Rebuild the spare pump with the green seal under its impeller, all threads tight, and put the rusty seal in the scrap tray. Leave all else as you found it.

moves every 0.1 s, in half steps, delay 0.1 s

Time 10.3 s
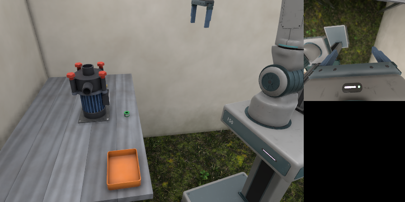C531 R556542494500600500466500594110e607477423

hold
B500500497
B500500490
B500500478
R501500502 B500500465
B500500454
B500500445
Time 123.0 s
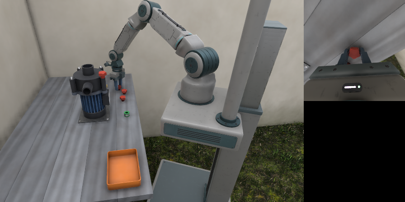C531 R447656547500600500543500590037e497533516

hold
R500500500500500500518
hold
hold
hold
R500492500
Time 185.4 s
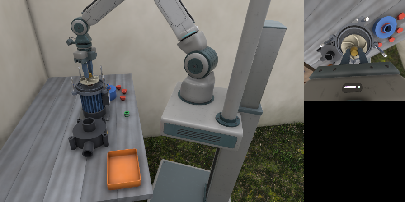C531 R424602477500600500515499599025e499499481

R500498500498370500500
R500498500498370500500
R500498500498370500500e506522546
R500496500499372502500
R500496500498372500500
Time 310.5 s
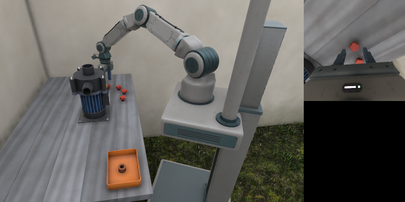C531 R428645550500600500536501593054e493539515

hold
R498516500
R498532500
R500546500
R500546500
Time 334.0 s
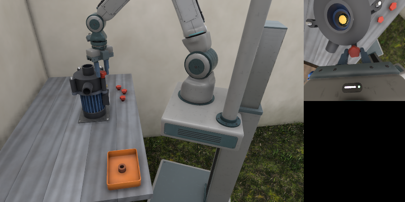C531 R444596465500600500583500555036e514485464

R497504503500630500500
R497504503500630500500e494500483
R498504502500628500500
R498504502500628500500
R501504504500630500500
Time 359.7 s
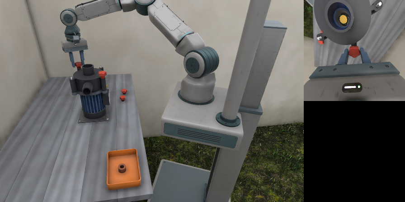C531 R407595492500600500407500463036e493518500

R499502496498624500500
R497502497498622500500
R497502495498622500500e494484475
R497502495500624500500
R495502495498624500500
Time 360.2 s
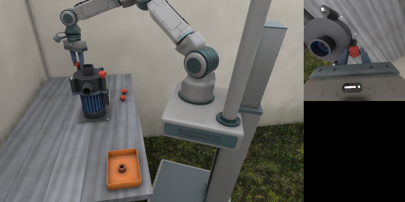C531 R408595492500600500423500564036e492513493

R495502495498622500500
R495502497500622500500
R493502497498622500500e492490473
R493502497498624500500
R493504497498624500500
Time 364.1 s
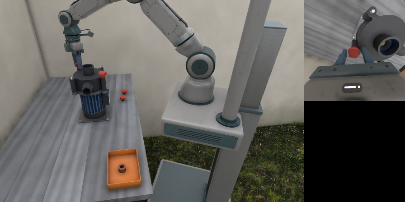C531 R407596491500600501576500435047e486506470

R500500500500378500500
R500500500500376500500
R500500500498376500500
R500500500498378500500
R498500500500378500500
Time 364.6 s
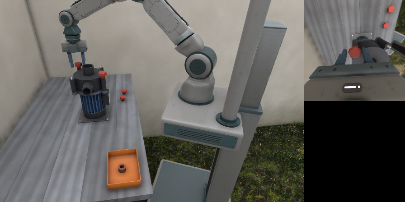C531 R407596491500600500593500536047e488507478

R498500500500378502500e508510535
R500500500500378500500
R502498502500378500500
R500498500500378500500
R500500498498378500500
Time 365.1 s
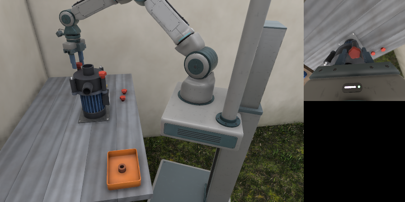C531 R407596491500600500515500599047e490509486

R500500500498378500500e506518536
R500500500500376500500
R500500500500376502500
R500500500500378502500
R500500500500378500500
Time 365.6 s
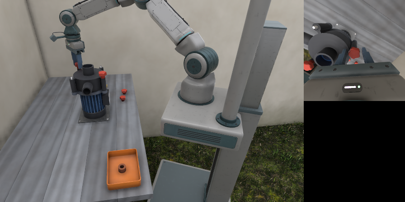C531 R407596491500600500420500560047e492514494

R500500500500378500500e503524532
R500500500500378500500
R500500502500378502500
R500500500500376502500
R500500498500376500500
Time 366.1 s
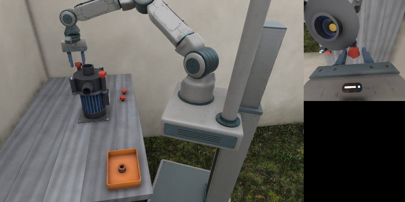C531 R407596492500600500409500460047e493519501

R500500500500378500500e500528529
R498498500500378500500
R500500502500388502500
R500500500500430500500
R500500500500472500479
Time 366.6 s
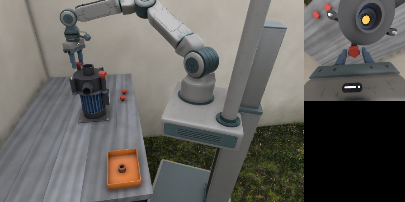C531 R407596492500600500486500401047e493524506

hold
hold
hold
R500500498500512500500
R500502498500552500500
R500502498500594500500e501484487
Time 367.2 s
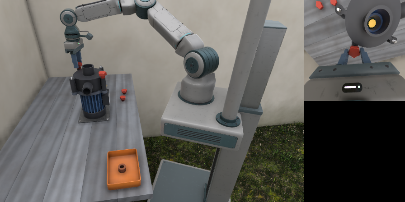C531 R407596492501600500485500401036e493524505

R500502498500618500500
R500502498500624500500
R499502496500624500500
R499502496500624500500
R499502496500624500500e496482474
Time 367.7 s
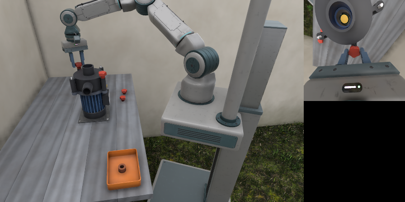C531 R407596492500600500408500461036e492517499

R499502494500624500500
R497502495500622500500
R497502495500622500500
R497502495498622500500
R495504495498624500500
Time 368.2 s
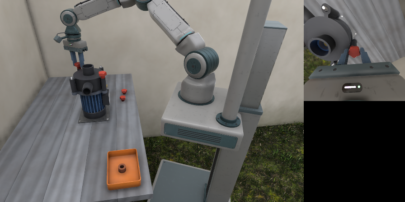C531 R408596492500600500421500561036e492512492

R495504495498624500500e492488473
R493504495498624500500
R493504495498624500500
R493504497498624500500
R493504497498622500500
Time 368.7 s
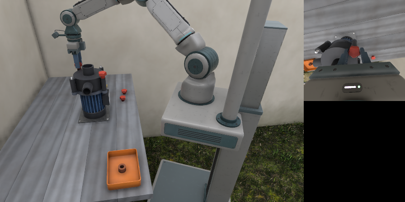C531 R408595492500600500516500599036e490508484

R494504499498622500500e490494474
R494504501498624500500
R494504501500624500500
R497504503500624500500
R497504503500624500500
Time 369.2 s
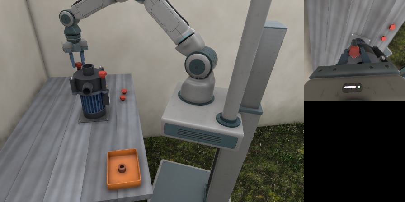C531 R407595491500600500594500534036e488507476

R498504502500624500500e490498476
R499506504500624500500
R501506504500624500500
R501506504500624500500
R503506503500624498500
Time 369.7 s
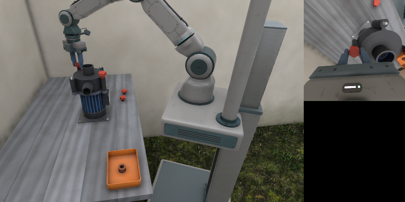C531 R407595491500600500575500434036e486506469

R503506503500624498500
R505506503500624498500e490502476
R504506501500612498500
R504506501500572498500
R504506499
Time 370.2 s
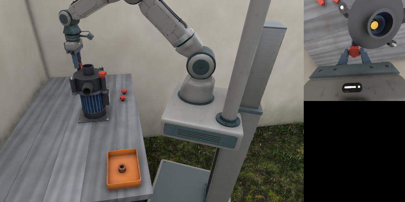C531 R407595492499600500484500401036e484506463

hold
hold
R500500500500500500500
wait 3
R500500500500500500511
hold
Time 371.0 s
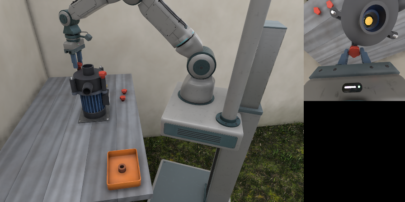C531 R407595492499600500478500402047e484506462

hold
hold
R500500500500494500500
R502502500500456498500
R504504499500412498500
R504504501500384500500
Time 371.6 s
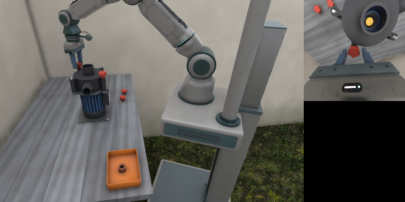C531 R407596491500600500497500400047e484506464

R502502500500378500500
R500500500500378500500
R498500500498378500500
R500500500498378500500e510502537
R500498500498378500500
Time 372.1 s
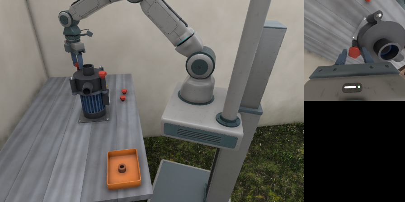C531 R407596491500600500585500448047e486506471

R500498500500378500500
R500500500500378500500
R500500500500378500500
R500500500498378500500
R500500500498378500500e508508537
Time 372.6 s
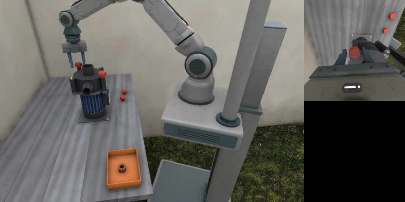C531 R407596491500600500587500549047e489507479

R500500500500378500500
R500500500500378502500
R500500498500378500500
R500500500500378500500
R498500500500378500500e506518536
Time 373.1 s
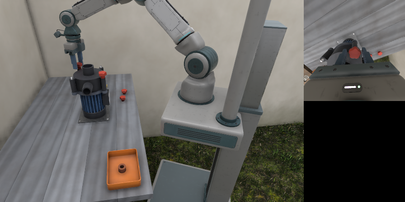C531 R407596491500600500499500600047e490510487

R500500500500378500500
R500500500500378500500
R500498500500378500500
R500500500498378500500
R500500500498378500500
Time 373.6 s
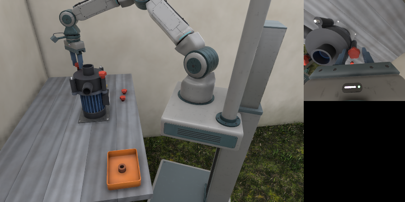C531 R407596491501600500412500548047e491514494

R500500500500376502500e505524532
R500498500500376502500
R500500500500378502500
R500500500500378500500
R500500500500378500500
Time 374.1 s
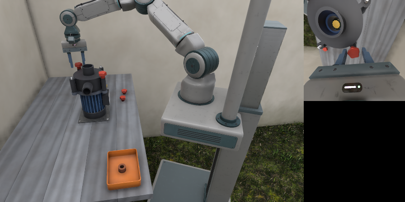C531 R407596491500600500416500446047e492520501

R500500500500378500500e502528526
R500500500500384502500
R500500502500420500500
R500498500500464500479
hold
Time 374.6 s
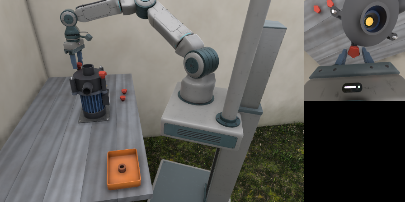C531 R407596492501600500488500401047e493525506

hold
hold
R500500498500506500500
R500500498500544500500
R500502498500588500500
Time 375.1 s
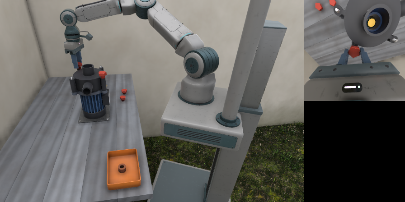C531 R407596492500600500478500402036e492524505

R500502498500616500500e500478482
R500502498500622500500
R499502496500624500500
R499502496500624500500
R499502496500624500500e497480476
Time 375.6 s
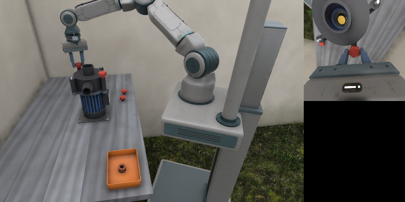C531 R407596492500600500405500469036e492518499

R499502494500624500500
R497502495498624500500
R497502495498624500500
R497502495500624500500
R495504495500624500500
